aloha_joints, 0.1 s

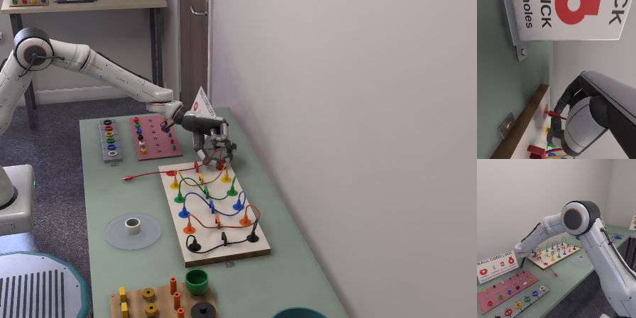R joints -6 28 98 -105 46 40, 783 -122 44, 14 -81 -58, 99 13 6, 0, tips 24 52 154, 26 78 156, 9 64 89, -14 61 80, -31 59 72. Torso joints 333. Base. Camera 387 -1562 1002, 25 81 -53, 96 -27 4
[-0.098, 0.496, 1.702, -1.834, 0.798, 0.706, 0.00, 0.024, 0.052, 0.154, 0.026, 0.078, 0.156, 0.009, 0.064, 0.089, -0.014, 0.061, 0.080, -0.031, 0.059, 0.072, 0.333, 0.000, 0.000, 0.000]

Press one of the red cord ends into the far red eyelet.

[-0.103, 0.503, 1.699, -1.837, 0.803, 0.709, 0.00, 0.028, 0.076, 0.140, 0.031, 0.055, 0.141, 0.009, 0.064, 0.090, -0.014, 0.061, 0.080, -0.030, 0.059, 0.072, 0.333, 0.000, 0.000, 0.000]
